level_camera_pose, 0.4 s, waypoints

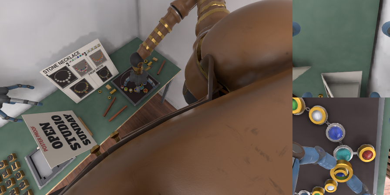R -49 751 427, 0 100 -1, -10 0 -100, 32, tips 0 -25 162, 117 0 177, 0 26 161, -116 0 177. L -759 643 238, 15 98 14, -99 14 10, 190, tips 0 105 179, 105 0 179, 0 -105 179, -105 0 179. Base. Camera 811, 0 92 40, 100 0 0
R488688357500600499490500400032t500500500i500500500m500500500r500500500 L310661310515598514401514510190t500500500i500500500m500500500r500500500 B500500500

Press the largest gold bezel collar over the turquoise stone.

R491689358500600499489499401018t500507496m500489493r499500500 L310661310515598514401513510190i500500501m500500501r500500501
